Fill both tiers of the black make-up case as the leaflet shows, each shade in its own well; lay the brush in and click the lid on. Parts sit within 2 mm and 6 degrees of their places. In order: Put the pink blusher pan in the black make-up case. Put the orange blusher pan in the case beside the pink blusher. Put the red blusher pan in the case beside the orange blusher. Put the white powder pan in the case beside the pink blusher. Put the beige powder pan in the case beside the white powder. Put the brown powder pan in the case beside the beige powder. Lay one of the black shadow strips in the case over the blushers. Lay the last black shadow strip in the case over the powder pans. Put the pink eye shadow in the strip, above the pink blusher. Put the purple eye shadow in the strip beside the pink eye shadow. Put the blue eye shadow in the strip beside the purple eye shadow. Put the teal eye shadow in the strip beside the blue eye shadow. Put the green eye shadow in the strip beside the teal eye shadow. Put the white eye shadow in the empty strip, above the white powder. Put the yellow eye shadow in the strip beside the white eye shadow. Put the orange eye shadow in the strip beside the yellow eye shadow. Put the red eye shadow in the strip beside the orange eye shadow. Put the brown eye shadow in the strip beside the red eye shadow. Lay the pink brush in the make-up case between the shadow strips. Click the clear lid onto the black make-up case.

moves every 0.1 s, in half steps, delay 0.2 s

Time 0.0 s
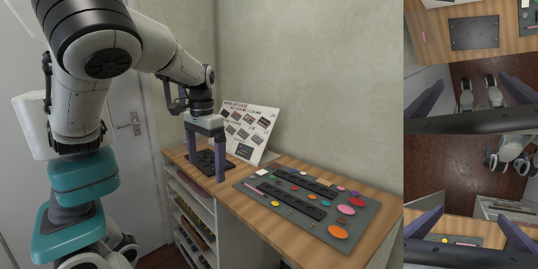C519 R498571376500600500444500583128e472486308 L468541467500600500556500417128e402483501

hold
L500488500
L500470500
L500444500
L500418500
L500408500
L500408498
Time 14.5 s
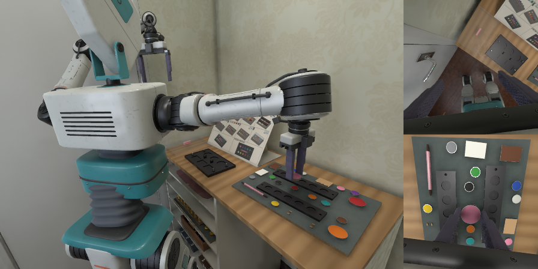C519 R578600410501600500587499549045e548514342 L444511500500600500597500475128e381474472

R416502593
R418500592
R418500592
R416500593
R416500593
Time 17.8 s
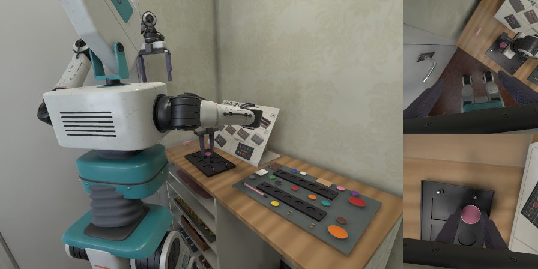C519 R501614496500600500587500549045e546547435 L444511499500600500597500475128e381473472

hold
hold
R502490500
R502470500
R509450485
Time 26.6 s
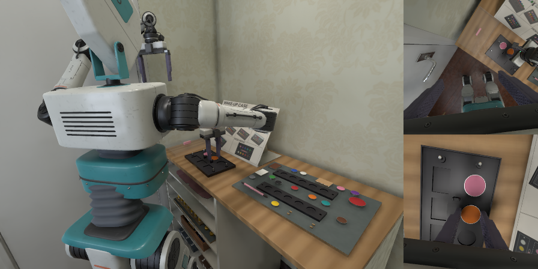C519 R510614482500600500587500549045e554547422 L444511499500600500597500475128e381473472

hold
R498498500
R500480498
R505458497
R524446482
R546448460
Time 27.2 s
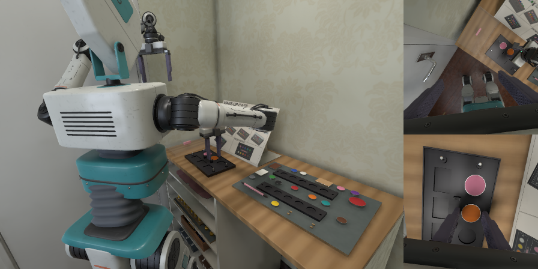C519 R509612482500600500587500549052e554546422 L444511500500600500597500475128e381473472

R566462443
R582478431
R589490425
R590498422
R591500424
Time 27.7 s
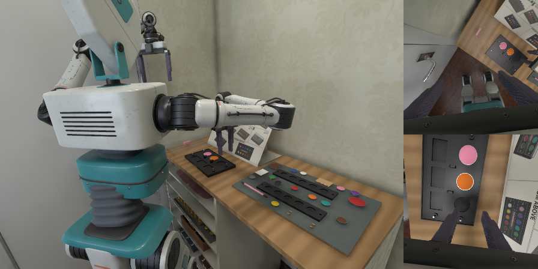C519 R526600467500600501587500549052e562539405 L444511500500600500597500475128e381473472

R589500425
R589500425
R591500424
R591500424
R591500424
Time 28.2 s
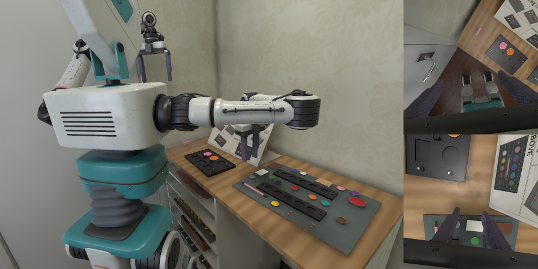C519 R551600446500600500587500549052e563529374 L444511500500600500597500475128e381473472

R588500423e475472438
R589500425e474480443
R591500424e476484454
R591500424e482488467
R591500424
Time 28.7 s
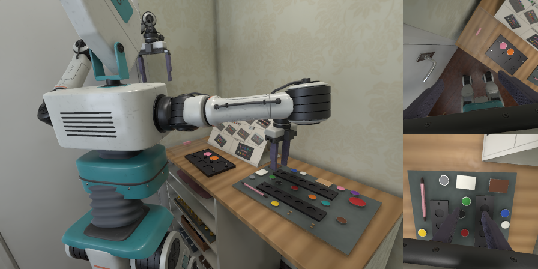C519 R574600426500600500587500549052e556520354 L444511500500600500597500475128e381474472

R589500425
R588500423
R590500422
R590502422
R587504427e509514512
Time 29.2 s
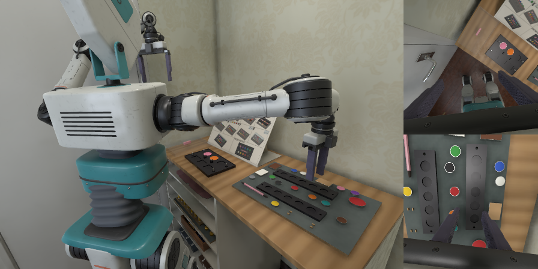C519 R601600403499600501587500549052e552517348 L444511500500600500597500475128e381474472

R580512433e518522522
R569520444
R543528465
R519530485
R507518496
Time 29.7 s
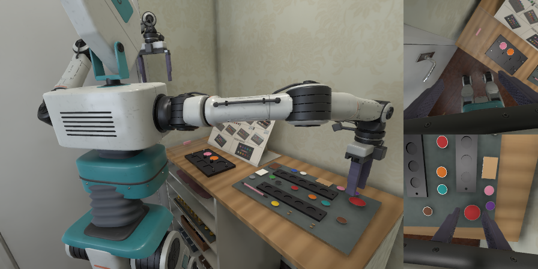C519 R622603384499600501587500549052e556520352 L444511499500600500597500475128e381473472

hold
hold
hold
R499518502
R499534504
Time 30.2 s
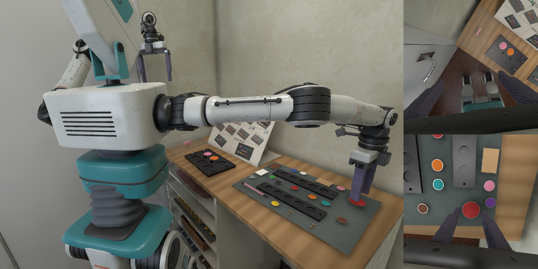C519 R624607383500600500587500549052e557522354 L444511500500600500597500475128e381473472

R501532504
R500520500500500500484
R500510498
hold
hold
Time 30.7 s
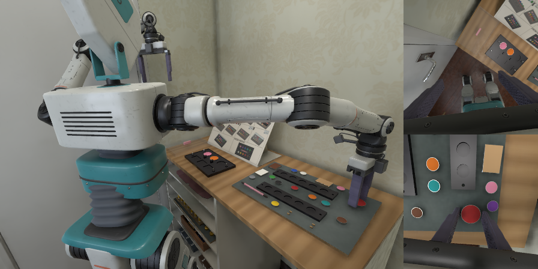C519 R624613383500600500587500549052e558523356 L444511500500600500597500475128e381473472

hold
hold
R500496502
R499476502
R493456506
R468448522
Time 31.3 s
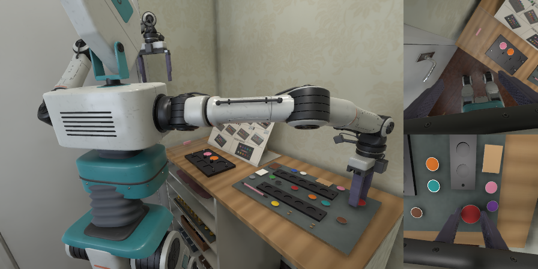C519 R624612384500600500587500549044e558523356 L444511500500600500597500475128e381473472

R441450543
R420464561e479484466
R407482572e486494477
R402494578
R400500578
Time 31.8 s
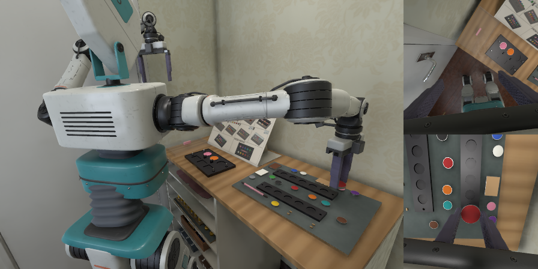C519 R609601395501600500587499549044e553518348 L444511500500600500597500475128e381474472

R400502578
R400502578
R398502579
R400500578e520518530
R400500578e525526543
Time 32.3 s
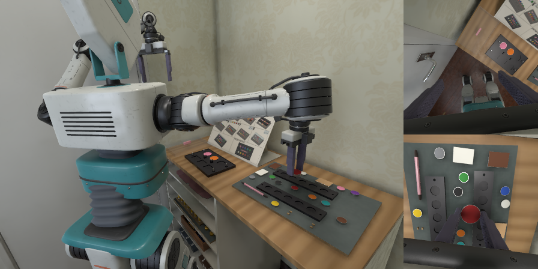C519 R582600417501600500587499549044e553516348 L444511499500600500597500475128e381473472

R400500578e529532553
R402502578
R402500578
R399502576
R400500578
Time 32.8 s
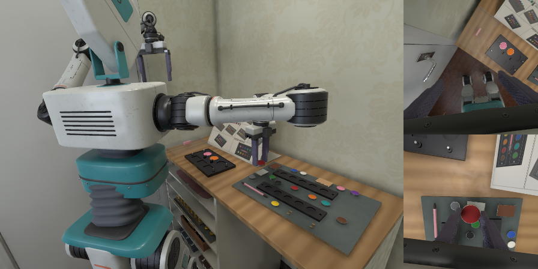C519 R554600438500600500587500549044e560523362 L444511499500600500597500475128e381473472

R400502578
R401504576
R410512569
R422520560
R452530539
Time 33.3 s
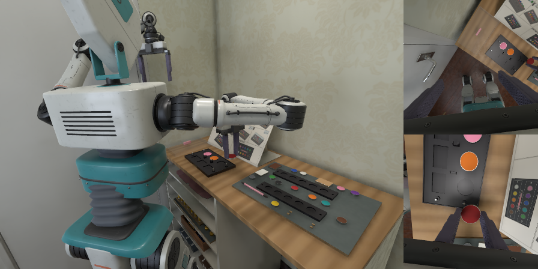C519 R527601460500600499587500549044e564536392 L444511500500600500597500475128e381473472

R478532518
R493522504
hold
hold
hold
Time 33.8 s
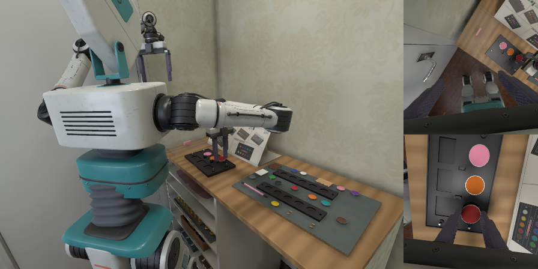C519 R517608467500600500587500549044e561543407 L444511499500600500597500475128e381473472

R502508500
R502518500
R500522500
R500522500
R500518500
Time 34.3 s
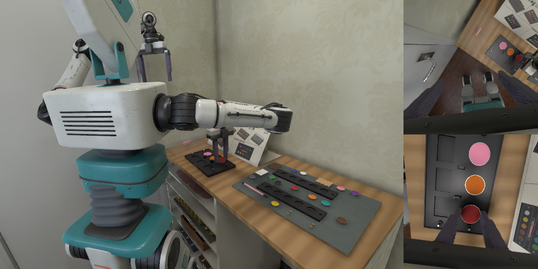C519 R518610467500600500587500549044e561543406 L444511500500600500597500475128e381473472

R500514500
R500508500
hold
hold
R500502500500500500510
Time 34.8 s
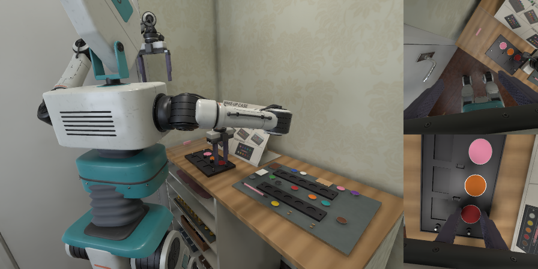C519 R518614467500600500587500549044e561544406 L444511499500600500597500475128e381473472

R500502500500500500508
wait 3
R500500500
R500490500
R502468500
R514452490500508500491
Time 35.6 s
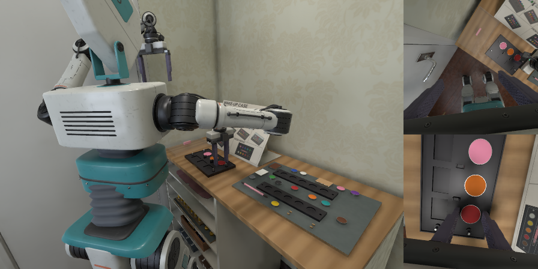C519 R518614467500600500587500549052e561544406 L444511500500600500597500475128e381473472

R536446477500520500500
R553454464500540500500
R560470461500562500500
R562486458500576500500
R562496458500582500500
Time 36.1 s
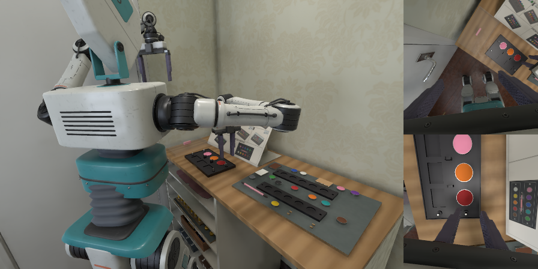C519 R526602461500600500596500528043e563539398 L444511499500600500597500475128e381473472

R562498460500582500500
R562498460498580500500
R564502458498580500500
R562504458500580500500
R564508458500570500500
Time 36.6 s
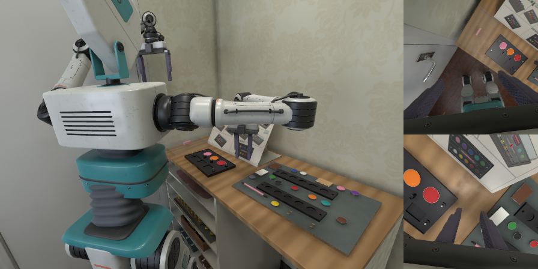C519 R542600451500600500591500459043e564531379 L444511499500600500597500475128e381473472

R567514455500554500500e490480451
R555522464500534498500
R530528480500514498500
R511524493
R502512500
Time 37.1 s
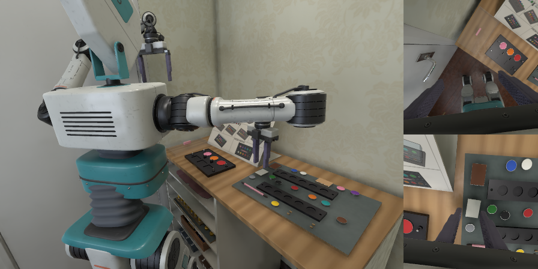C519 R560604439500600500552500415043e561525365 L444511499500600500597500475128e381474472

R500502500
hold
hold
R498518500
R498534500
R500532500
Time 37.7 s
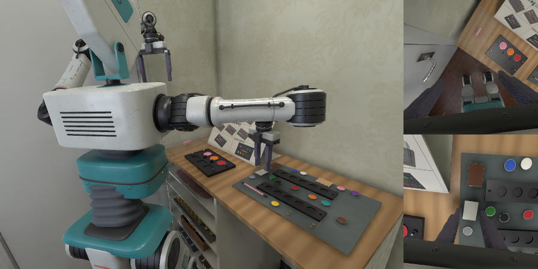C519 R560607438500600500552500415043e561524365 L444511499500600500597500475128e381473472

R500520500500500500483
R500510500
hold
hold
hold
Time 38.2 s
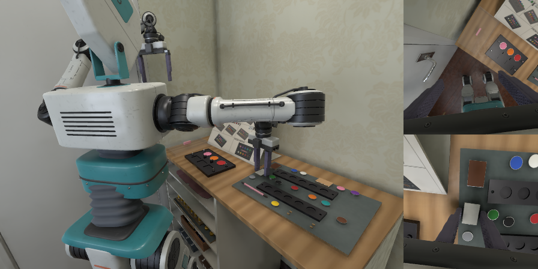C519 R560613438500600500552500415043e562525366 L444511499500600500597500475128e381473472

hold
hold
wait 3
R500496500
R498478500
R493458504500498500500
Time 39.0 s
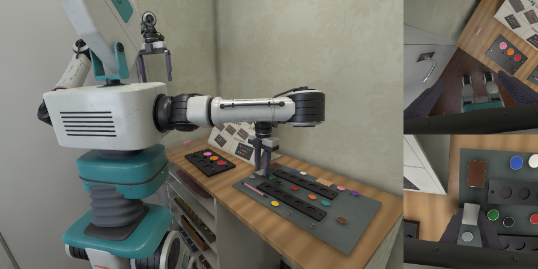C519 R560613438500600500552500415035e562525366 L444511500500600500597500475128e381473472

R470448520500494500500
R443448537500486500500
R418464551498464500500
R402482563498444500500
R397494566500432500500
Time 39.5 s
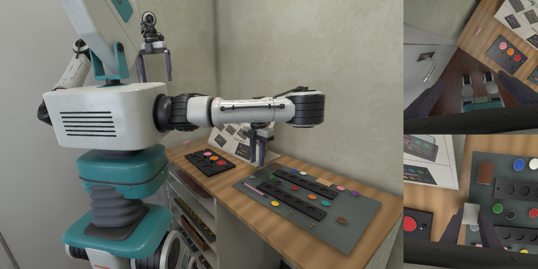C519 R555604441500600500555500417035e562526369 L444511499500600500597500475128e381473472

R397500566500426502500
R397500566500424502500e491534613
R396500565500424502500
R397500566502424501500
R397500566502426501500
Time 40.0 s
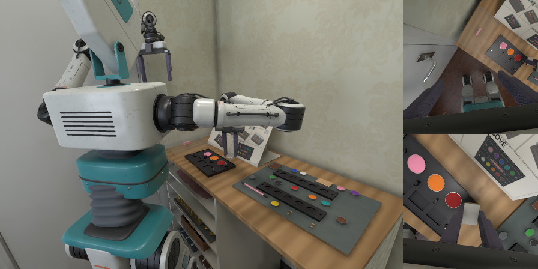C519 R525600461500600499595500469035e564538397 L444511499500600500597500475128e381473472

R396502565500428500500
R398506564500434500500
R408512560502454501500
R421522548502474501500
R450528531
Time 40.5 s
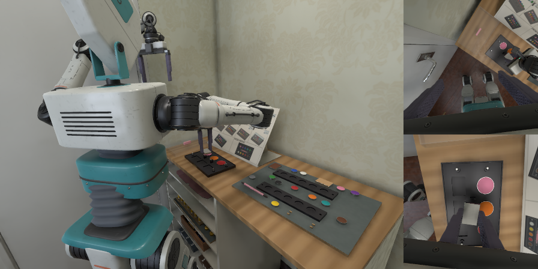C519 R500601478501600499594500533035e551544429 L444511500500600500597500475128e381473472

R479532513502498501500
R495522503
hold
hold
hold
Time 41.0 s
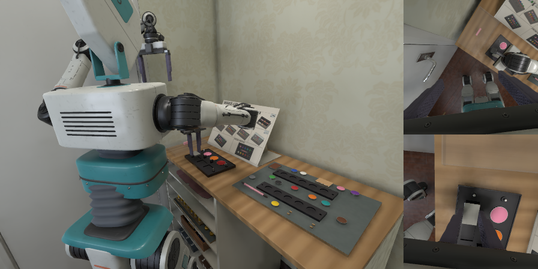C519 R485608487500600500587500550035e542548439 L444511499500600500597500475128e381473472

R502508500
R502518500
R502522500
R500520500
R500518500
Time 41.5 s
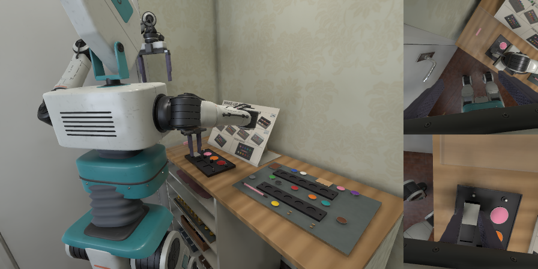C519 R485609487500600500587500549035e542549438 L444511499500600500597500475128e381473472

R500514500
R500508500
hold
hold
R500500500500500500510
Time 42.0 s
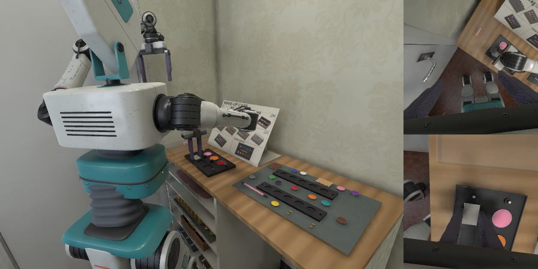C519 R485614487500600500587500549035e542551438 L444511500500600500597500475128e381473472

R500500500500500500507
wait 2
R500496500
R502478500
R507456496500500500496
R533444482
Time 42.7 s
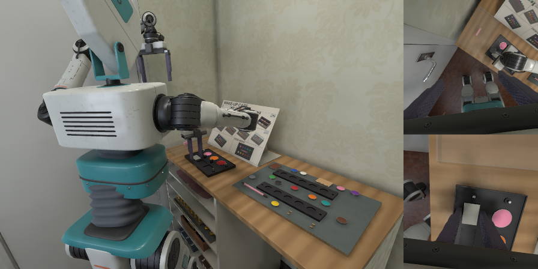C519 R485614487500600500587500549042e542551438 L444511500500600500597500475128e381473472

R561448464
R587464452
R602482444
R608494438498498499500
R608498438
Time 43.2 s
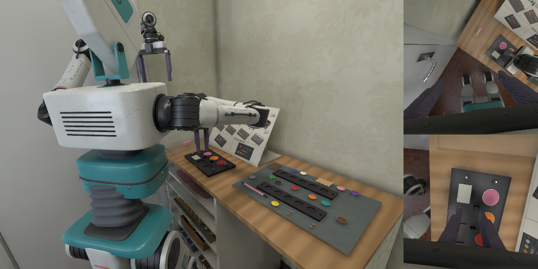C519 R498601480500600501587500549038e552544428 L444511500500600500597500475128e381473472

R608500438498498500500
R608500438498498500500
R608500438500498498500
R609500440500498498500
R609500440
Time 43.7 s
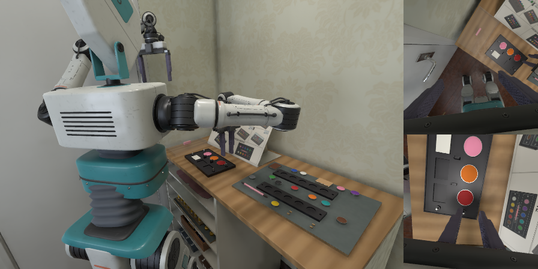C519 R528600462499600500586500551038e564537396 L444511499500600500597500475128e381474472

R611500440498498500500
R610500438
R608500438500498498500
R608502438500496498500e487480446
R608500438
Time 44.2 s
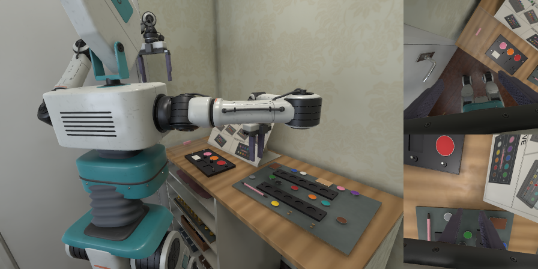C519 R559600445499600500585501552038e563527370 L444511500500600500597500475128e381473472

R609500440
R608500438500498498500
R608500438
R607504441500498498500
R600510445
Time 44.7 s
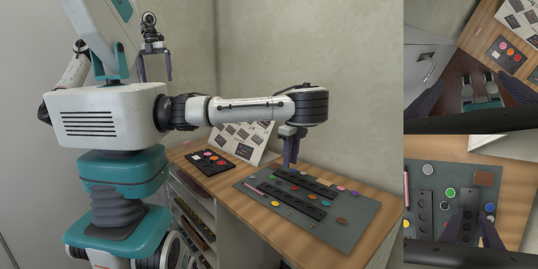C519 R589600428499600500584501554038e559522360 L444511500500600500597500475128e381473472

R587518452
R556528470
R526532488
R508520498
hold
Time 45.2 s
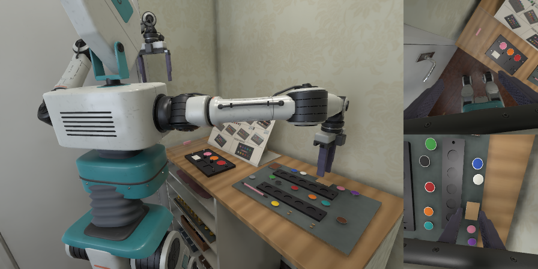C519 R612603414499600501584500555038e560523362 L444511499500600500597500475128e381473472

hold
R500500500
R500504500
R500518502
R499530502500498500500
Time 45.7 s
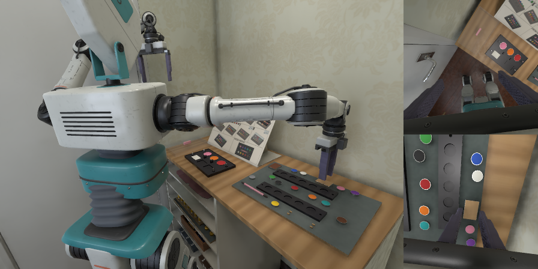C519 R614607413500600500584500555038e560524363 L444511500500600500597500475128e381473472

R499530502
R500522500500500500488
hold
R500502500
hold
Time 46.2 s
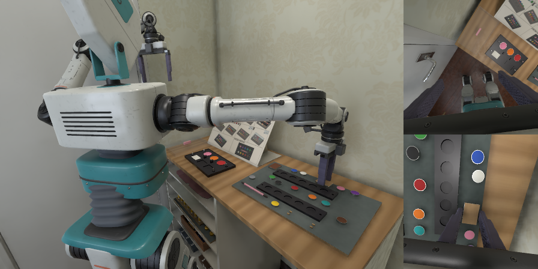C519 R614613413500600500583500555038e561525365 L444511500500600500597500475128e381473472

hold
hold
R500496500
R498478500
R491456504
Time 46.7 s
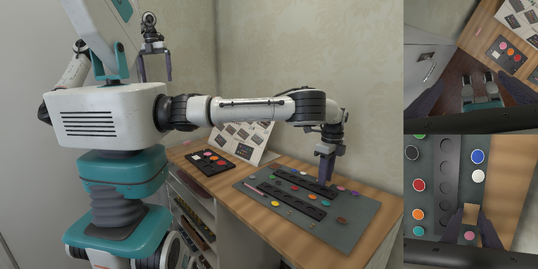C519 R614613413500600500583500555035e561525365 L444511500500600500597500475128e381473472

R465446517
R435450530e492492475
R410466543
R395482550
R388494554500502502500
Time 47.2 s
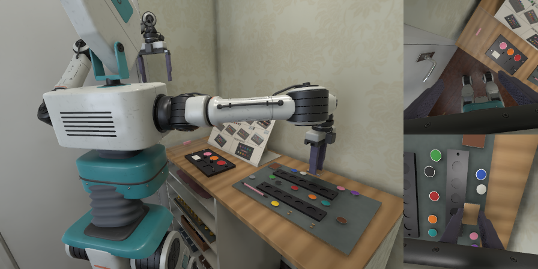C519 R604602419501600500583499555035e559522360 L444511500500600500597500475128e381474472

R386500555500504502500
R386502555
R386502555499502504500
R386502555
R386500555500502502500
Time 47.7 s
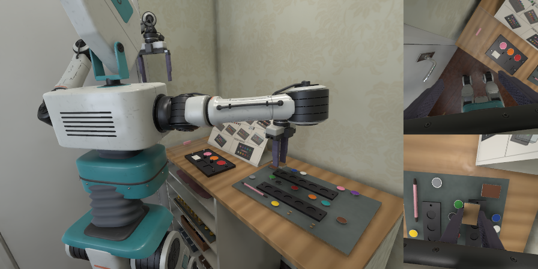C519 R573600434501600500584499554035e559522360 L444511499500600500597500475128e381474472

R386500555
R386500555500504502500
R386502555
R388500556500502502500e506536599
R388500554500502502500e496532610
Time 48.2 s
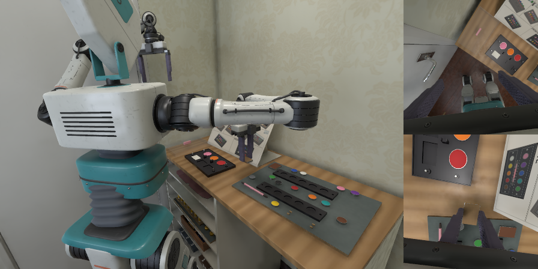C519 R541600449500600500586500552035e564530375 L444511499500600500597500475128e381474472

R388500554500504500500e487532616
R386502555
R388504554
R396512548
R412520542502502501500
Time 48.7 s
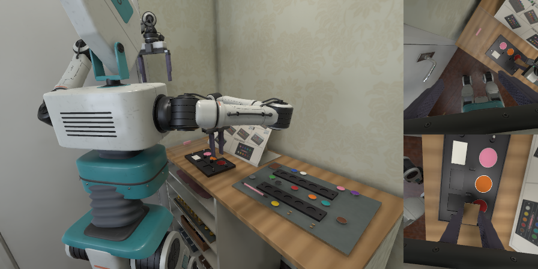C519 R510601465501600499587500550035e561540407 L444511500500600500597500475128e381474472

R445530528
R476532512
R492522502
hold
hold
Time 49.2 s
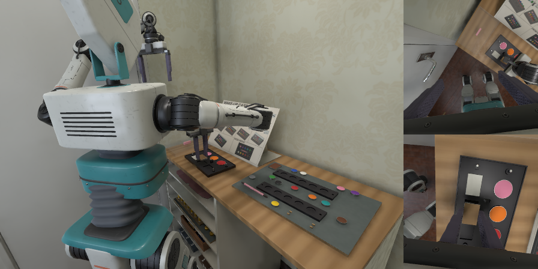C519 R494607473500600500587500549035e552547426 L444511500500600500597500475128e381474472

hold
R500508500500498500500
R500518500
R500522500
R502520500
R502518500
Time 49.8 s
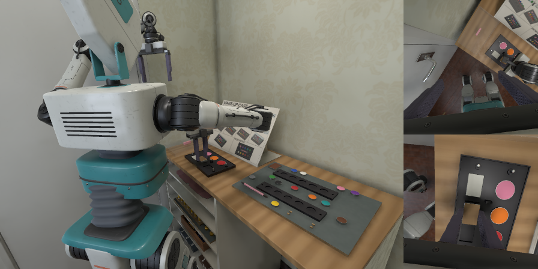C519 R493609473500600500587500550035e552548426 L444511499500600500597500475128e381474472

R500514500
R500508500
hold
hold
R500500500500500500510
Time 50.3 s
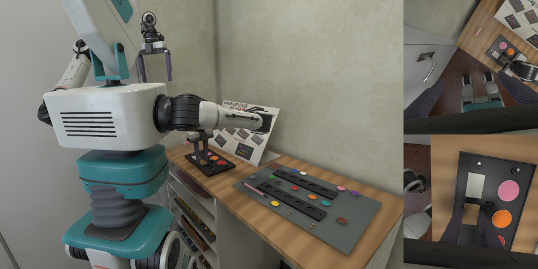C519 R494614473500600500587500550035e552550425 L444511500500600500597500475128e381474472

R500500500500500500507
hold
hold
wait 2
R500490500
R502470500
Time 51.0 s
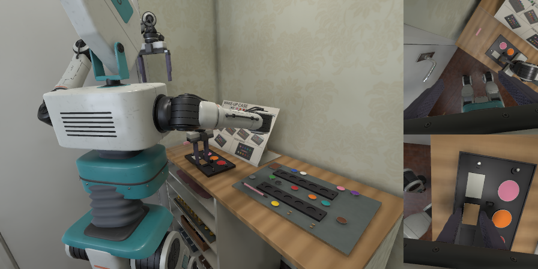C519 R494614473500600500587500550042e552550425 L444511500500600500597500475128e381474472

R517452492500504500500
R539444476500508500500
R565454463500526502500
R587472452502552501500
R600486445504568501500
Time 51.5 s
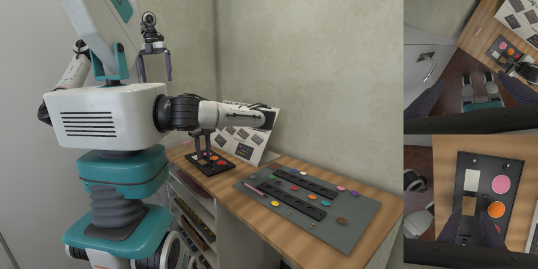C519 R498604470500600501588500547042e555545422 L444511500500600500597500475128e381474472

R602496444504576501500
R602500444504580499500
R602500444504580499500
R604500446504580499500
R606500447505580497500
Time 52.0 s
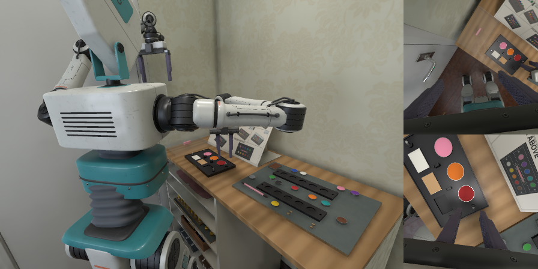C519 R521600457500600505600500492042e564536389 L444511499500600500597500475128e381474472

R608500455503574495500
R613500466501562496500
R615500490501544498500
R611500518501520498500
R600506539
